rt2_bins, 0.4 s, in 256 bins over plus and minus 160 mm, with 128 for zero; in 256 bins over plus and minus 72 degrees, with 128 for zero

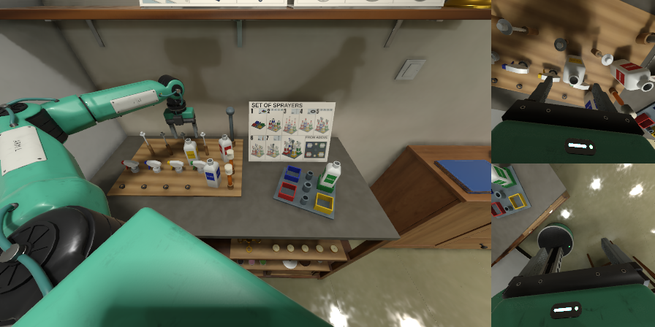R 452 -365 1293, 0 0 -100, 0 -100 0, 110. L 524 570 1048, -1 0 -100, 57 -82 0, 80. Base. Head 29 46. Camera 124 40 1489, 61 34 -72, 49 -87 0

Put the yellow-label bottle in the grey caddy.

0 128 128 128 128 128 128 0 128 127 123 128 128 128 70 128 128 128 128 128
